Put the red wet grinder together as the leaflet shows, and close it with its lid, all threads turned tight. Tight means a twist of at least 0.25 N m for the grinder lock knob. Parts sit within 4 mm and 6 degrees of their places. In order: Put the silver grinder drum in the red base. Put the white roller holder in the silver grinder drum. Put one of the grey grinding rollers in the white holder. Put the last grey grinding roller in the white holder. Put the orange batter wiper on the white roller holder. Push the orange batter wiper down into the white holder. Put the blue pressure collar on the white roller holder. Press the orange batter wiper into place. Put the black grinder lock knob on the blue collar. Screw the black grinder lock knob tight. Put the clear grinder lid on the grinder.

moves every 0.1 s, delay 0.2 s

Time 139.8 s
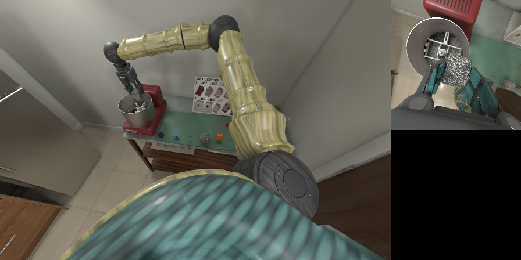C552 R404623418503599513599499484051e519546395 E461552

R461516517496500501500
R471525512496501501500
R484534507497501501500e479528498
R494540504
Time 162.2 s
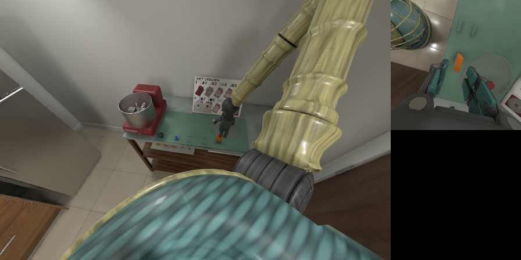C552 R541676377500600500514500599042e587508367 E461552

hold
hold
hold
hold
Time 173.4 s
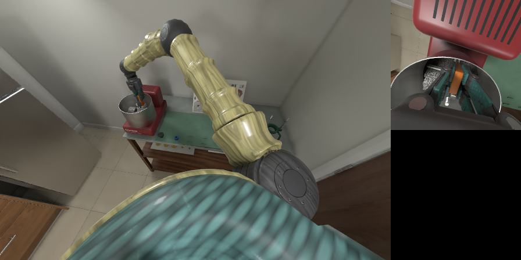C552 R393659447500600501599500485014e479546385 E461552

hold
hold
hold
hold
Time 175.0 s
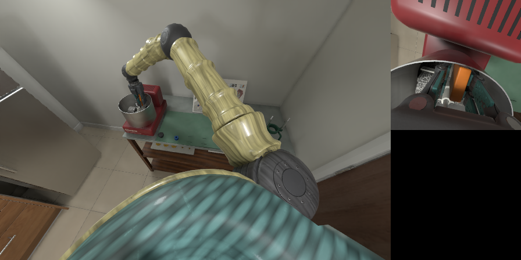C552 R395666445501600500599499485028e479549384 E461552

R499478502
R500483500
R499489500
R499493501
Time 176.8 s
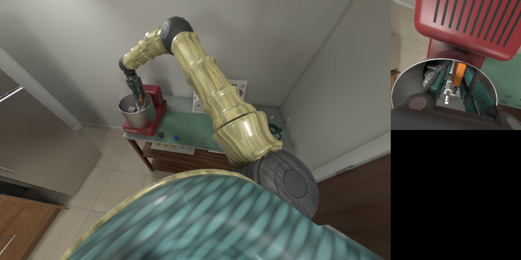C552 R394656447501600500599499485020e480545384 E461552

hold
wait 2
R499500499501500500500
R499499499502500500500
R499499498504500500500
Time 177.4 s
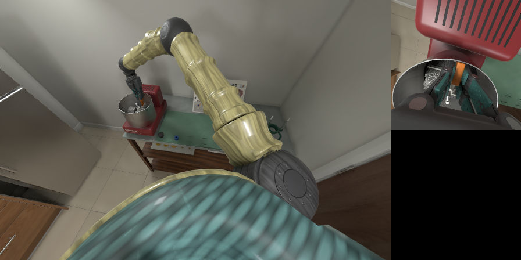C552 R394656447501600500599499485013e480544383 E461552

R499499497505500499500
R499500496506500499500
R499501496507500499500
R499503495507500499500
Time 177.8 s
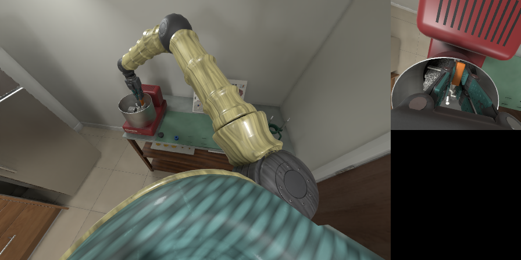C552 R394656446502600506599499485013e479540382 E461552

R499504496505500499500
R499504497504500500500
R499503498
R499502498501500500500e495497496
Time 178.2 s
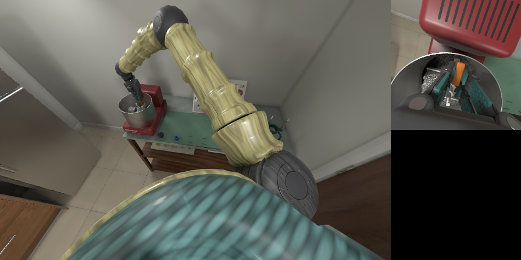C552 R394657444504599515599499485013e477537379 E461552

Re495498497
hold
R500500499
hold
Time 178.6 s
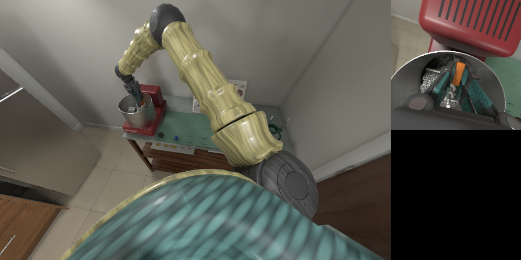C552 R393659444504598517599499485013e475536378 E461552

R500500499501500500500
R499502498
R499504498502501500500
R500505498502501500500
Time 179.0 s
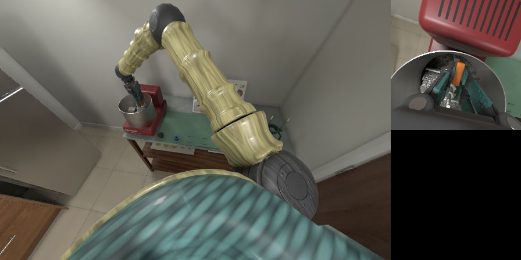C552 R393659444504598518599499485013e474536377 E461552

R500504498502500500500
R500505498501500500500
R501505499500501500500
R501505500
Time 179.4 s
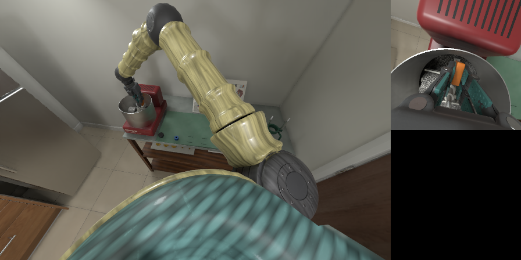C552 R393661443504598521599499484013e472535376 E461552

R500505500
R500505499
R501505499500501500500
R501505499
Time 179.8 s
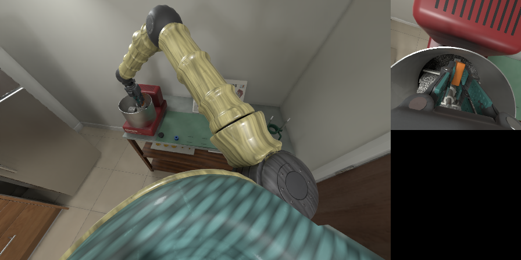C552 R394664443504598521599499483013e472537377 E461552

R501505499
R500505499
R500505499500501500500
R501505499
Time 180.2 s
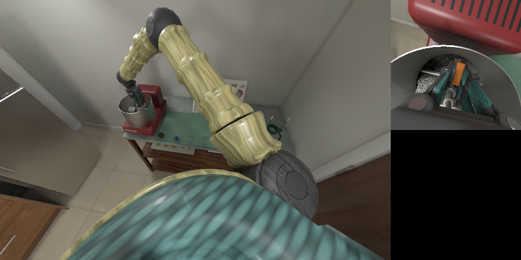C552 R394666443504598521598499483013e472538377 E461552

R501503499
R500502499
hold
hold
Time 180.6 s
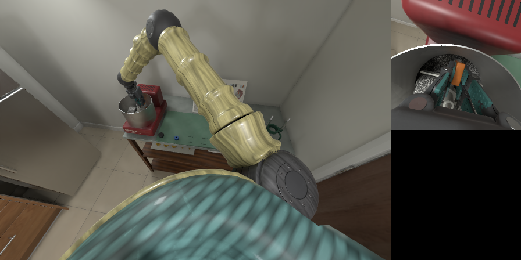C552 R394667443504598521598500482013e471539377 E461552

R500501499500500499517
hold
R500500499
R500496500
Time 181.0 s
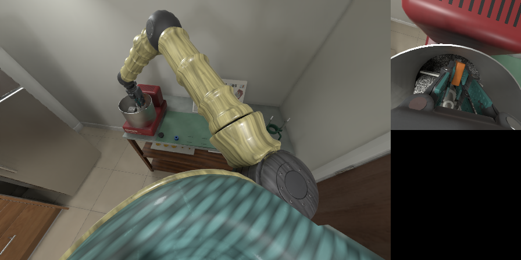C552 R394668443505598521598499482016e471539377 E461552

R500485500
R500472499
R500459499
R502452498500499500500
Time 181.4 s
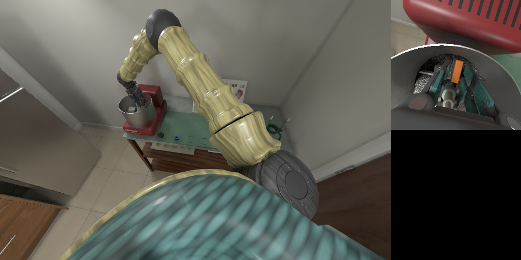C552 R394665443505598521598499482030e472538377 E461552

R504454497501497500500e513467491
R508461493503494499500
R518469484505491499500
R528477475505488500526
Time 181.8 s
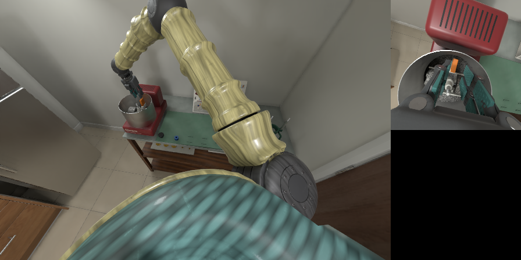C552 R395646442504597522599500484030e477525374 E461552

R536487469505487500500
R539497467506487500500
R538506467506487500500e508463474
R537511466506487500500
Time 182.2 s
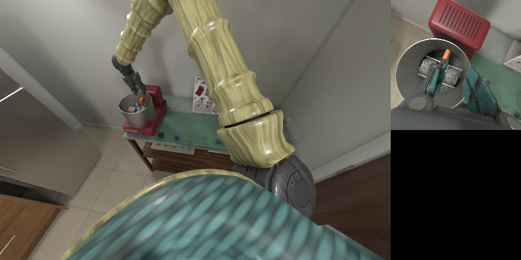C552 R406636433500595530600500501055e487505368 E461552

R535514468506488500500
R534515470506489500500e468479458
R525513478504491500500e464487461
R515509485502494500500e473496474
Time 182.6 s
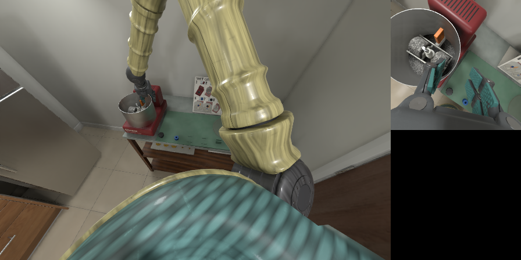C552 R425641417491591540597500522056e480488348 E461552

R511508490501496499500e499499498
R511508493501497500500e522501518
R512507494501497501500e531502526
R511507492502497501500e529503524
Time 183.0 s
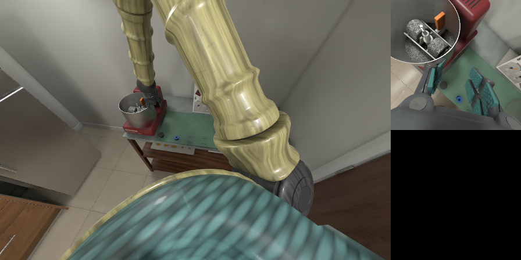C552 R432645411488590542595499531056e475487342 E461552

R508506491502496501500e526504521
R510509489502495501500e533508526
R516514485503494501500e545515536
R522518484503492501500
